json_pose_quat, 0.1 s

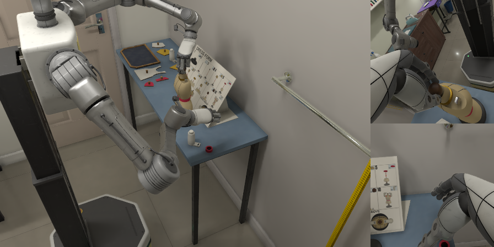R 594 -122 988, 34 55 -76, 92 -36 15, 100, tips 9 -7 134, 24 109 135, 7 109 135, -11 110 131. L 601 114 1115, 0 -1 -100, 68 73 -1, 19, tips 16 -33 134, 26 -69 136, 7 -67 135, -11 -47 60. Base. Camera 45 -1137 1916, 31 70 -64, 91 -42 -1
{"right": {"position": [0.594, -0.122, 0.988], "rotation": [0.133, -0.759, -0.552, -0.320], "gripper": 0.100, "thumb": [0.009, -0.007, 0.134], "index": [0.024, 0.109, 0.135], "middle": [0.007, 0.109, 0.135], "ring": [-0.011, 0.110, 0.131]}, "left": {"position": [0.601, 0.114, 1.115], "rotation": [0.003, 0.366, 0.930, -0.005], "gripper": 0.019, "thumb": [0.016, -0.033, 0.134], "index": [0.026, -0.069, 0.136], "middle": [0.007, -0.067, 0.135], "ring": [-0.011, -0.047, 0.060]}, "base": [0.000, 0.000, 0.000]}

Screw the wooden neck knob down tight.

{"right": {"position": [0.593, -0.122, 0.988], "rotation": [0.133, -0.758, -0.552, -0.321]}, "left": {"position": [0.600, 0.114, 1.115], "rotation": [0.000, 0.563, 0.827, 0.001], "gripper": 0.004, "thumb": [0.018, -0.058, 0.125], "index": [0.023, -0.053, 0.131], "middle": [0.007, -0.057, 0.131]}}
